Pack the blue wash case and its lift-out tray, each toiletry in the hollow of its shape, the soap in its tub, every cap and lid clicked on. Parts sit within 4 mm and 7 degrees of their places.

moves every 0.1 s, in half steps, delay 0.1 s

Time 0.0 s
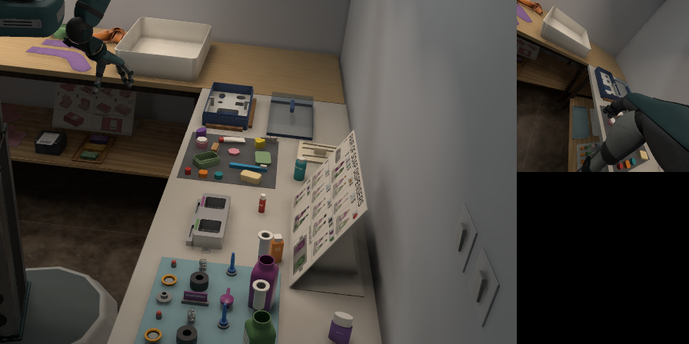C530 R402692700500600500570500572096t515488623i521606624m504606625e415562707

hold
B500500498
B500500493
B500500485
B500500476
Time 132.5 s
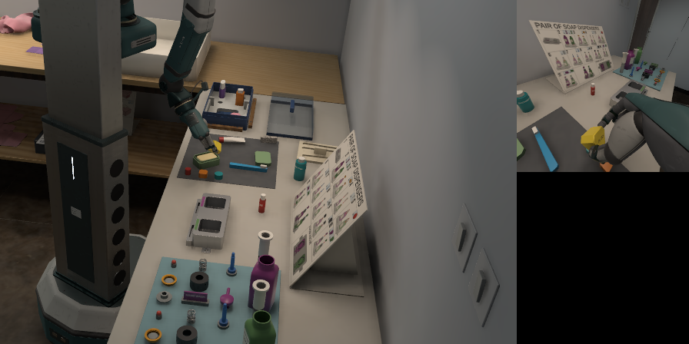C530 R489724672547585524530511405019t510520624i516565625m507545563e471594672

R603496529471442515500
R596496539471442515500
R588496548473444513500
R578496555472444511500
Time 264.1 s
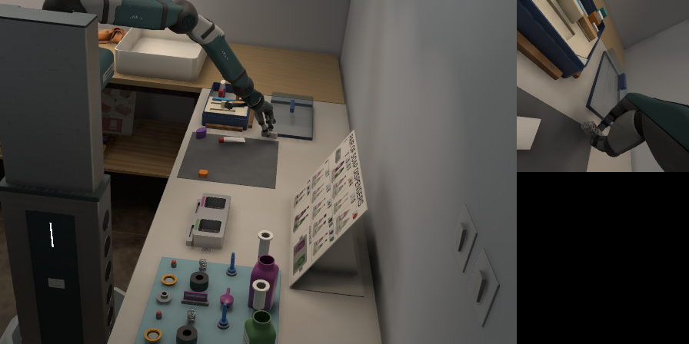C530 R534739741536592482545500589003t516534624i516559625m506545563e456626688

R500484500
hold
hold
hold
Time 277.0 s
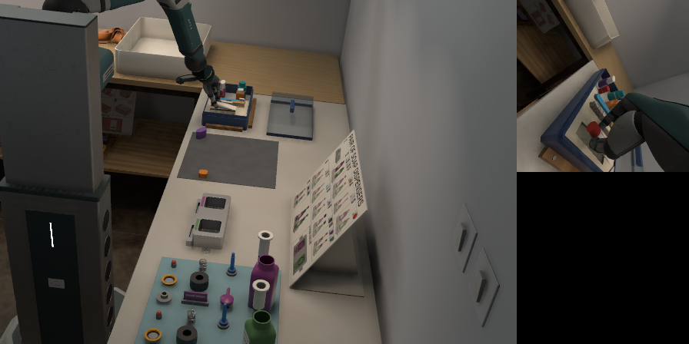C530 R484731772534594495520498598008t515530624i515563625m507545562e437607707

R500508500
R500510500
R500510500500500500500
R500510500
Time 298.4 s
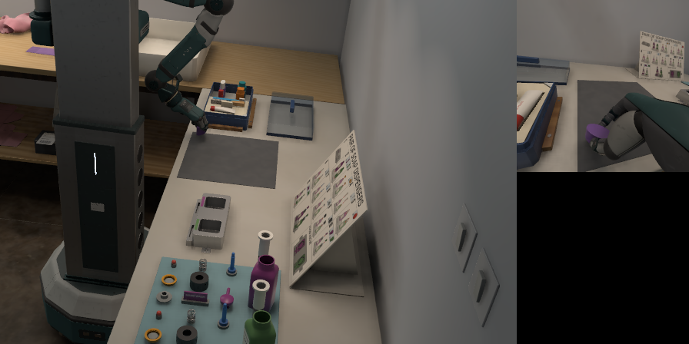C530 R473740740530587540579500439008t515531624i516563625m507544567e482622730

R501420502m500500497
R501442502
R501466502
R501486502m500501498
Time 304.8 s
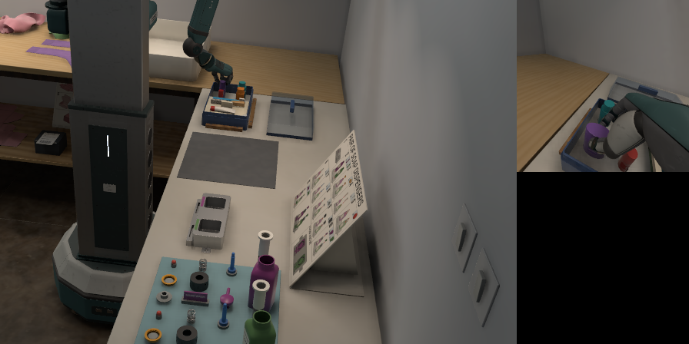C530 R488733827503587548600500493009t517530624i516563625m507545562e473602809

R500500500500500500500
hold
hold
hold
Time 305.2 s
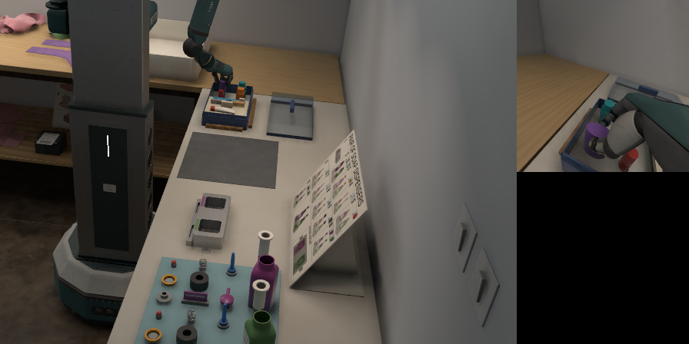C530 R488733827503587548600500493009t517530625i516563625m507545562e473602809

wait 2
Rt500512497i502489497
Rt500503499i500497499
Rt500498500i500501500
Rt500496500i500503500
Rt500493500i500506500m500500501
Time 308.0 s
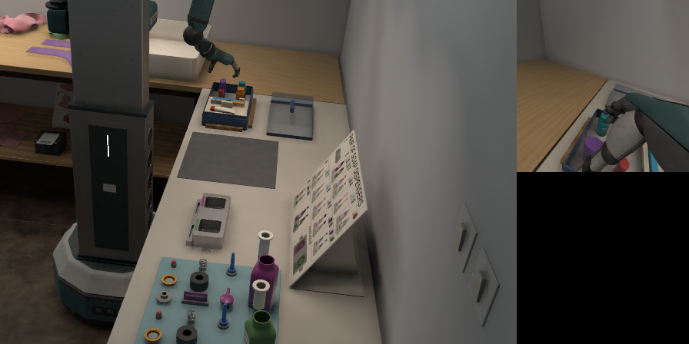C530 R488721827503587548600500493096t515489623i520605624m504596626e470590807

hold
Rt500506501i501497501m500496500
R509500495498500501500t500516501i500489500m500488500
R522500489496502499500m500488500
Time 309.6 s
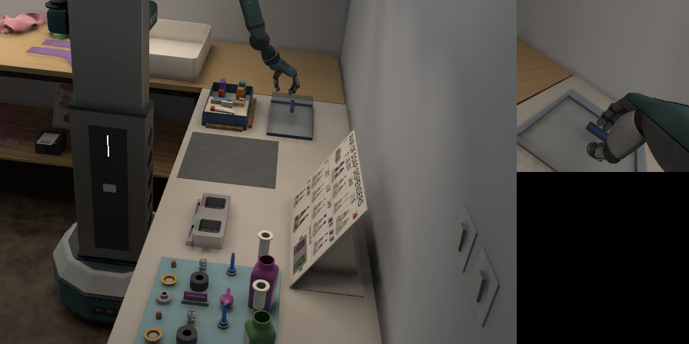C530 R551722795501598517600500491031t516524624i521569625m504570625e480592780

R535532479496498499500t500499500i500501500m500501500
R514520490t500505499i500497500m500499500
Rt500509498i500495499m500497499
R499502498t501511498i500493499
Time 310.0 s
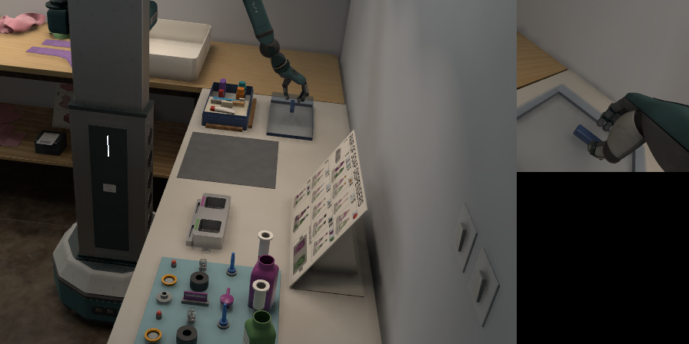C530 R558728792501599514600501492028t515526624i521568625m504570625e483601777

R500502500500500500500t500498501i500501501m500501501
Rt499493502i500505501m500502501
Rt499492502
hold
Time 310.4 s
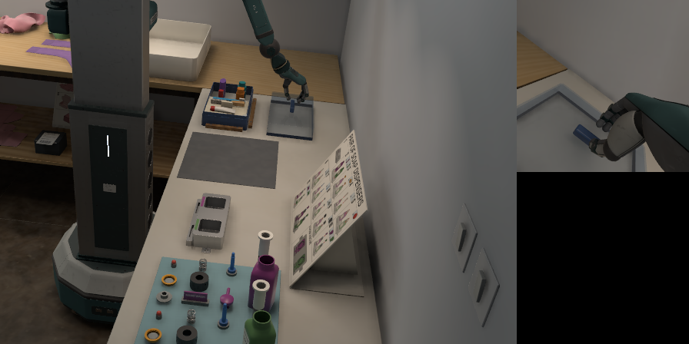C530 R558728791501599514600501492026t515527624i521567625m504569625e483601777

hold
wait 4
R499508498
R497518497499500498500t500506500i500496500m500496500
R497530499
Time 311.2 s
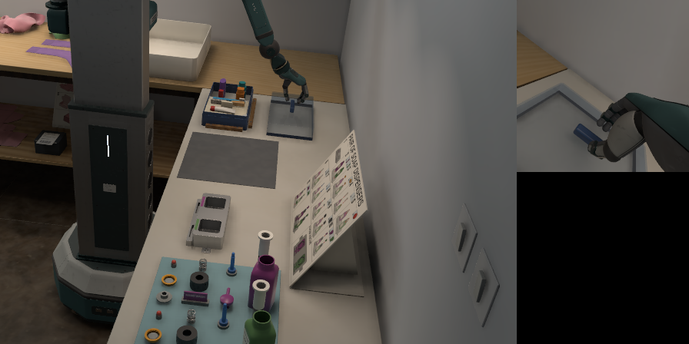C530 R558729791501599514600500492029t515525624i521569625m504569625e483602777

R500534500m500496500
R500524500t500505500i500496500m500496500
R500510500t500504500i500496500m500496500
Rt500504500i500496500m500496500
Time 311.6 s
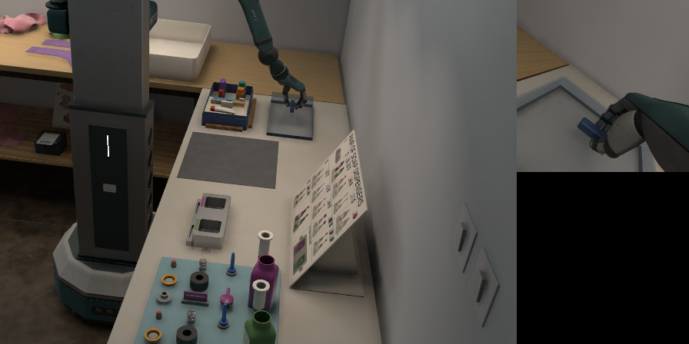C530 R558735791501599514600500492017t515532624i521564625m504564625e484607777

Ri500496500m500496500
Rt500502499i500499500m500499500
Rt501508498i500496499m500499499
Rt501513495i500493497m500497498
Rt501514495i500492497m500496498
Rt501514495i500491497m500495498
hold
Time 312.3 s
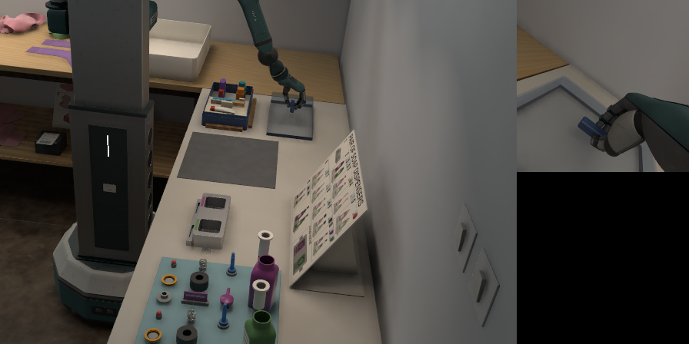C530 R557735791501599514600500492011t515535624i521561625m504562625e484608777

R500496500
R500488500
R500474500
R500454500
R500442500
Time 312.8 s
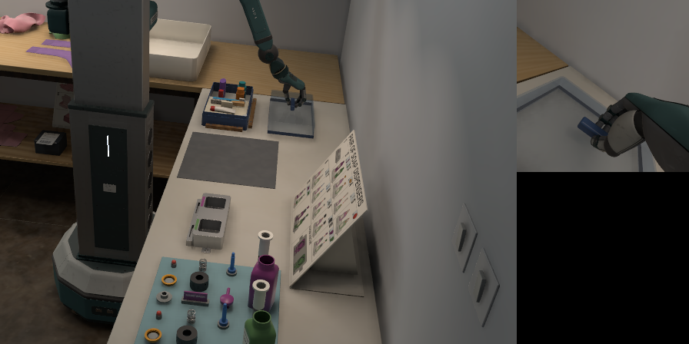C530 R557732791501599514600500492011t515535624i522561625m504562625e483605777

R500454500
R500476500
R500490500
hold
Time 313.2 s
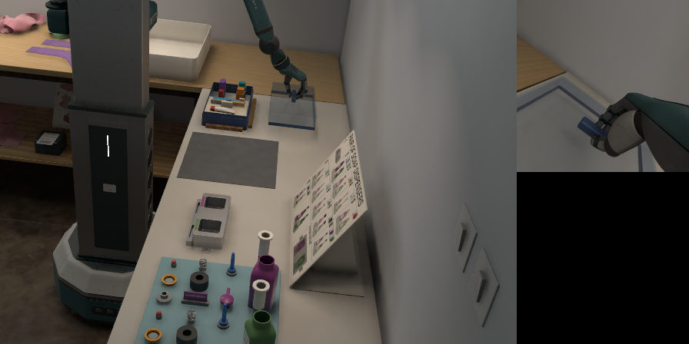C530 R558724791501599514600500492011t515535624i522561625m504562625e482598777

hold
hold
R500486500t502516495i499490497m500494498
R500474500t502517494i499489496
R498468501
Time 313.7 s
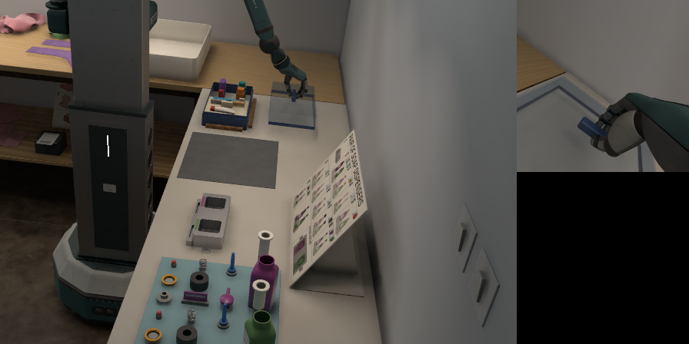C530 R558723791501599514600500492011t515535624i522561625m504562625e482596777

R498472501
R500482500
hold
hold
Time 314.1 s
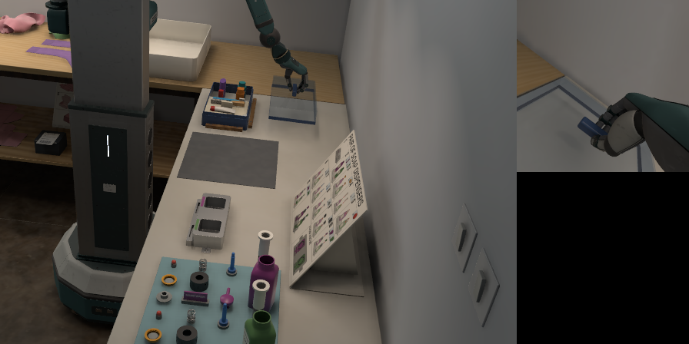C530 R557718791502599514600500492011t515535624i521561625m504561625e480592777

hold
B504500500
B517500500
B532500500
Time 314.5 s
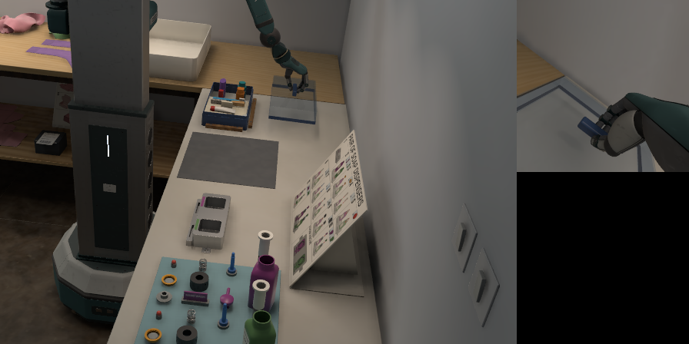C530 R558717791501599514600500492011t515535624i521561625m504561625e480592777

B541500501
B538500501
B526500501
hold
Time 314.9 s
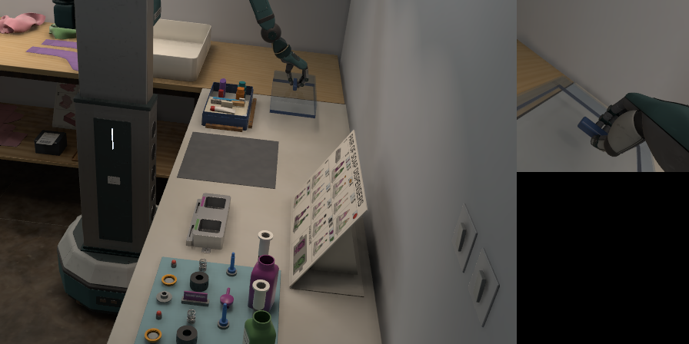C530 R559718807501599514600500492011t515535624i521561625m504561625e482592792

R498496494
hold
hold
hold
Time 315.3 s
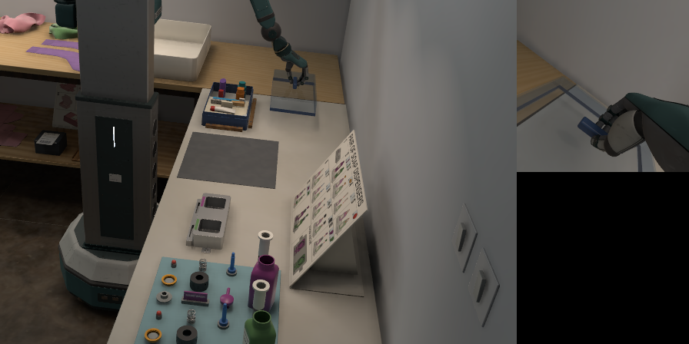C530 R559717809501599514600500492011t515535624i521561625m504561625e482592795

hold
hold
R496486499
R487472500
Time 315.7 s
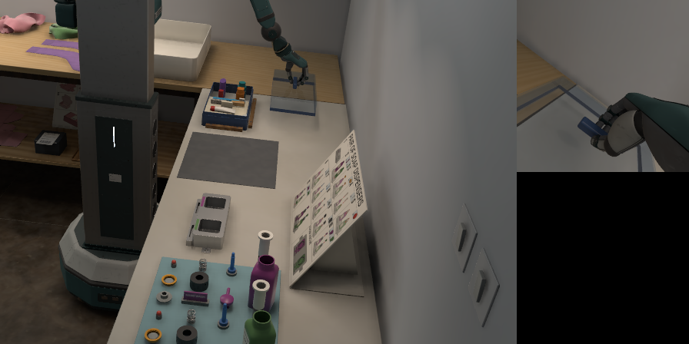C530 R559717809501599514600500492011t515535624i521561625m504561625e482592795

R467452495
R445442492
R424454490
R406476487500500500500i499489496m501493497
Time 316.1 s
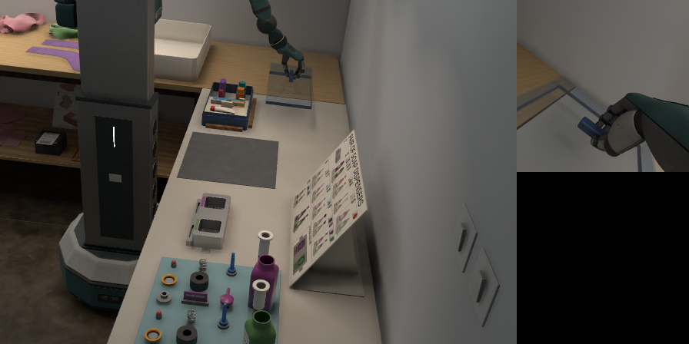C530 R553709808502599514600499492011t515535624i521561625m504561625e478582794

R397490486
R393498487500500500500
R391500488
R391500488500500500500
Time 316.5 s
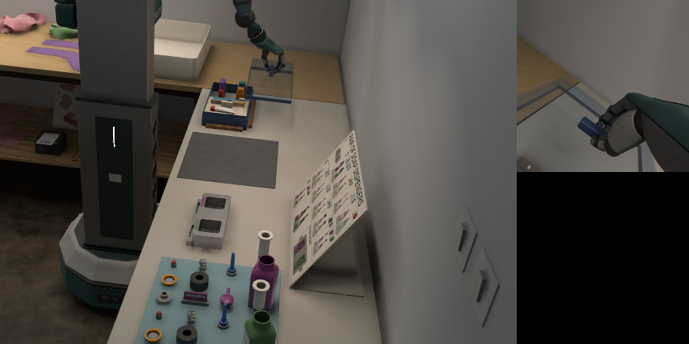C530 R532706805503599514600498492011t515535624i521561625m505561625e472571793

R395500486
R397504486500502500500
R406518487
R419536489
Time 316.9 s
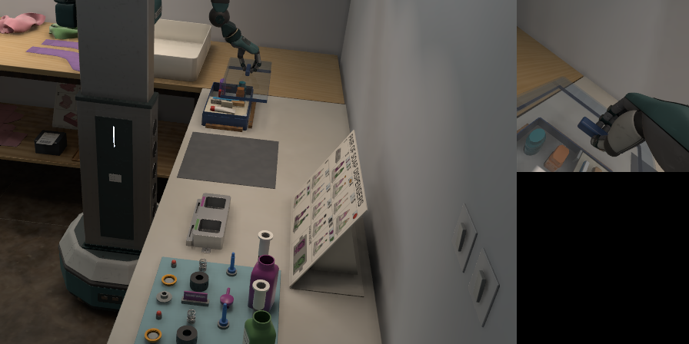C530 R509706802504599514600497491011t515535624i521561625m505561625e470568792

R444550494
R465552496
R485538498
R494520500
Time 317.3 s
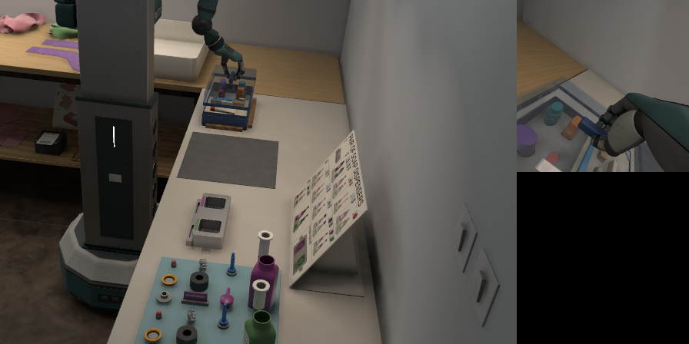C530 R496716800504599514600498491011t515535624i521561625m505561625e476577793

hold
R500500500
hold
hold
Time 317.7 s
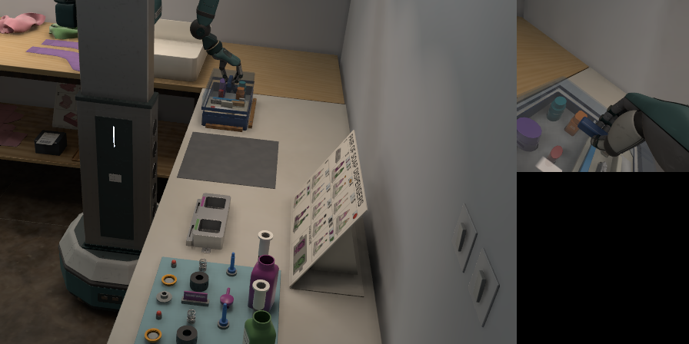C530 R495718800504599514600498491011t515535624i521561625m505561625e477580793

hold
hold
R502498499
R503502501
R503506501
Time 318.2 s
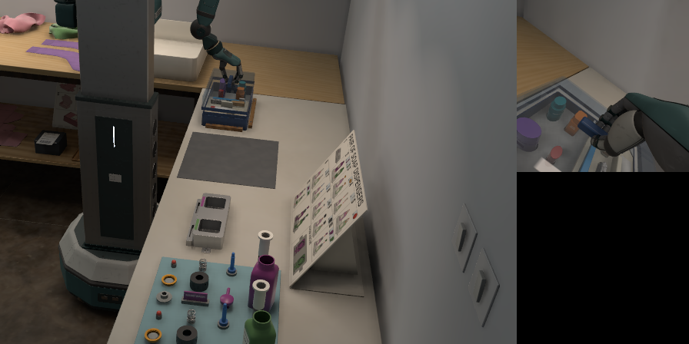C530 R495718800503599514600498491011t515535624i521561625m505561625e477580793

R500508500
R499508498
R497510499
R500510500499498498500t503516495
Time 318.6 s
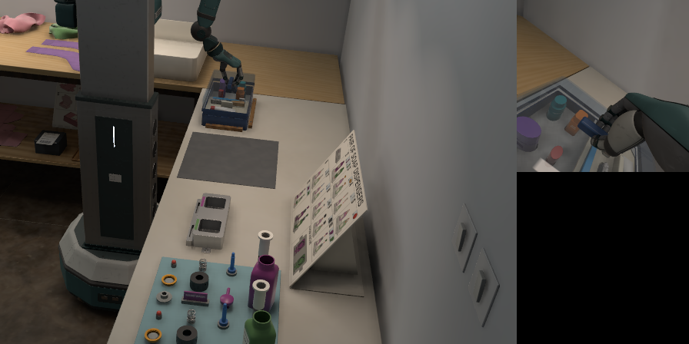C530 R496720800503599514600498491011t515535624i521561625m505561625e478582793

R500510500
R500508500500500500500
R500508500
R500508500
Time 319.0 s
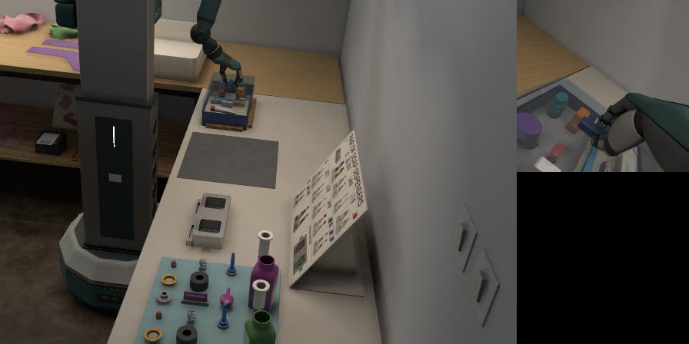C530 R496723800504599514600497492011t515535624i521561625m505561625e479585793

R500510500
R500514500
R498518501
R497520499
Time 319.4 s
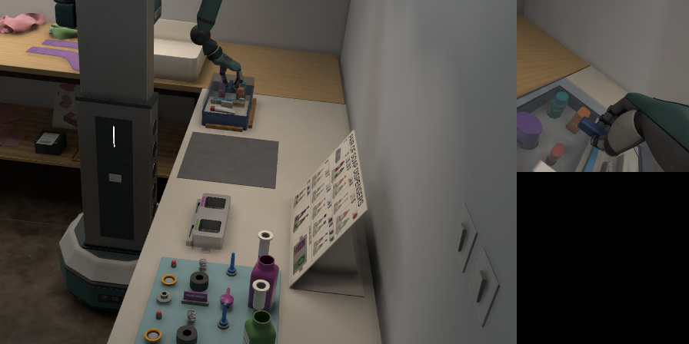C530 R496724800504599514600497492011t516535624i521560625m505561624e480586793

R499524498t501518494m500495499
R498528501
R502500499500500500500
R500500500
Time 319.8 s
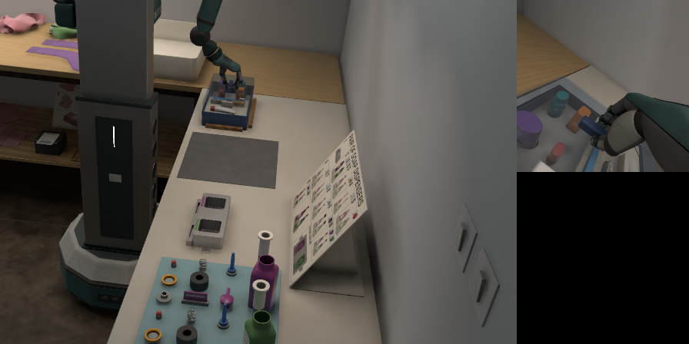C530 R496724800505599514600496492010t516535624i521560625m505561624e480587793

hold
R500502500
hold
hold
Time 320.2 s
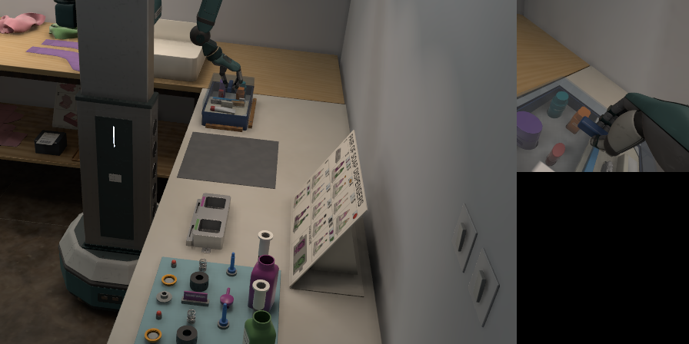C530 R496724800505599514600496492011t515535624i521560625m505561625e480587793

R498502501499500503500
Rt501514495i500493498m500496498
Rt500505498i500497499m500499499
Rt500499500i500501500m500501500
R500502500500500500500t500497500i500503500m500503500
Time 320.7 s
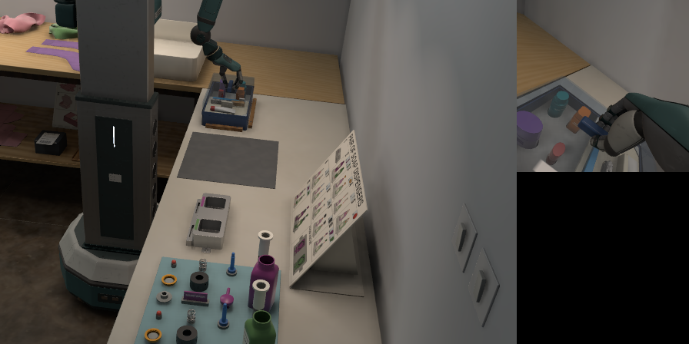C530 R496724800504599514600497492012t515534624i521561625m505562625e480586793

Rt500495500i500505500m500505500
Rt500493500i500506500m500505500
Rt500495500i500503500m500503500
hold
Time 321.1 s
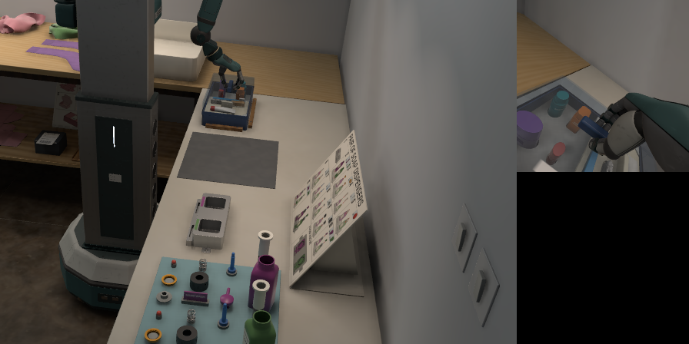C530 R496724800504599514600497492023t515528624i521567625m505566625e480587793

Rm499501500
Rm499500500
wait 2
R500494500
R500484500
R498468501
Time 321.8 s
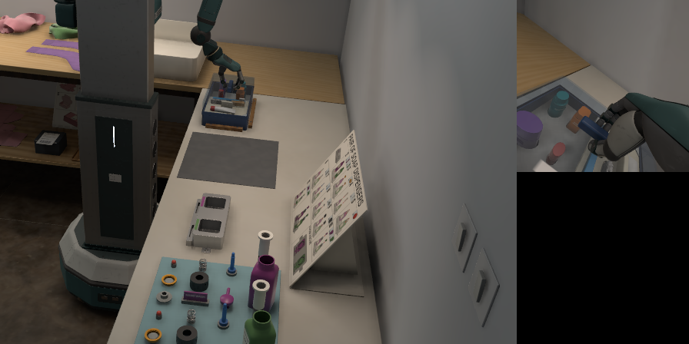C530 R496724800504599514600497492025t515527624i521567625m504567625e480586793

R500456500
R500450500
R502446499
R500434500
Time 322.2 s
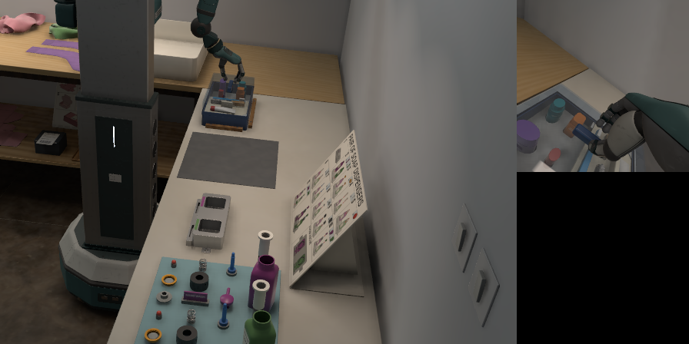C530 R496715800504599514600497492025t515527624i521567625m504567625e476577793

R500422500
R500430500
R500450500
R503474501
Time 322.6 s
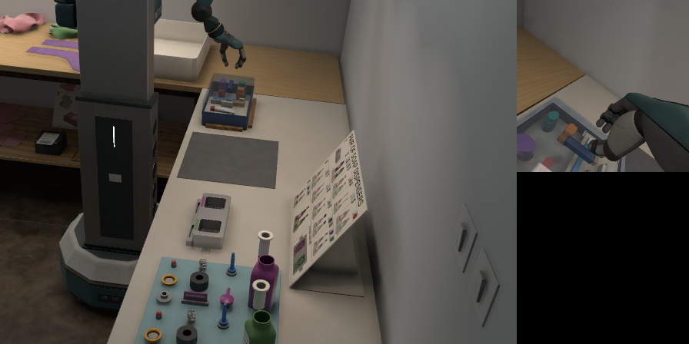C530 R496700800504599514600497492025t515527624i521567625m504567625e465562792

R503490501
hold
hold
hold
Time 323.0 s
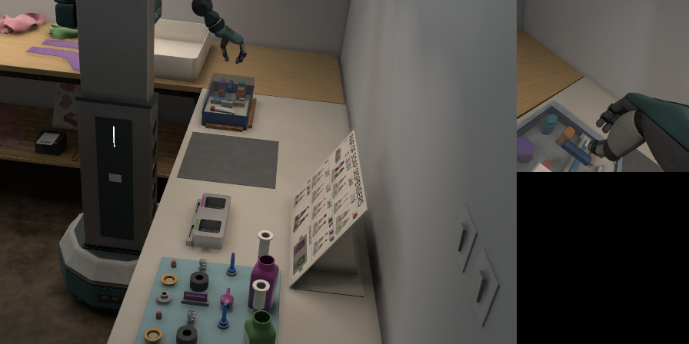C530 R496697800504599514600497492025t515527624i521567625m504567625e462558791

hold
hold
hold
hold
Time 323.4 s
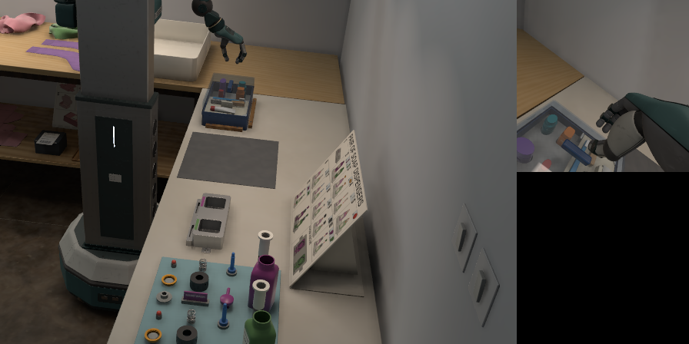C530 R496697800504599514600497492025t515527624i521567625m504567625e462558792

hold
hold
hold
hold
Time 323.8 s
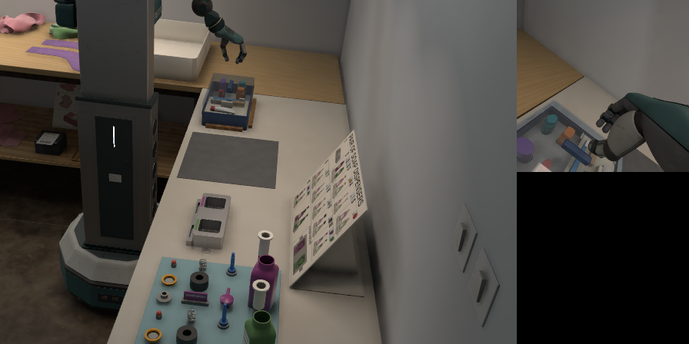C530 R496697800504599514600497492025t515527624i521567625m504567625e462558792

done
